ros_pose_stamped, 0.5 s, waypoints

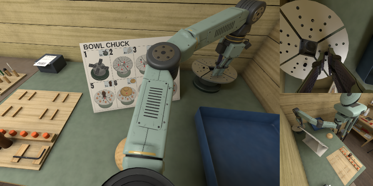R 727 -389 975, 0 0 -100, -100 -8 0, 8. Base. Head -2 45. Camera 237 -3 1331, 71 -2 -71, -3 -100 0
pose: {position: {x: 0.7272, y: -0.3888, z: 0.9753}, orientation: {x: 0.735, y: -0.679, z: -0.001, w: 0.002}}
gripper: {position: 0.0077}
base: {forward: 0.0000, left: 0.0000, turn_left: 0.000}
head: {pan: -0.035, tilt: 0.785}

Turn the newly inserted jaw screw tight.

pose: {position: {x: 0.7335, y: -0.3919, z: 0.9752}, orientation: {x: 0.227, y: -0.974, z: -0.002, w: 0.001}}
gripper: {position: 0.0000}
base: {forward: -0.0001, left: -0.0004, turn_left: 0.000}
head: {pan: -0.037, tilt: 0.786}
